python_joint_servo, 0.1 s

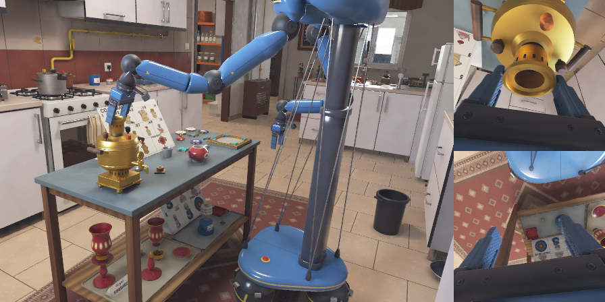R joints -12 -35 118 -1 -81 12, 208 -188 801, 5 0 -100, 0 100 0, 94. L joints 47 45 61 11 -90 -33, 549 668 1038, 34 7 -94, -22 98 0, 75. Torso joints 747. Base. Camera -482 1566 1330, 48 -82 -30, -86 -52 5
right.servo_j([-0.213, -0.610, 2.062, -0.011, -1.414, 0.216])
right.gripper.move(0.094)
left.servo_j([0.816, 0.791, 1.070, 0.189, -1.574, -0.571])
left.gripper.move(0.075)
torso.move(0.747)
base.move(0.000, 0.000, 0.000)

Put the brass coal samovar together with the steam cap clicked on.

left.servo_j([0.815, 0.786, 1.064, 0.189, -1.562, -0.572])
left.gripper.move(0.065)
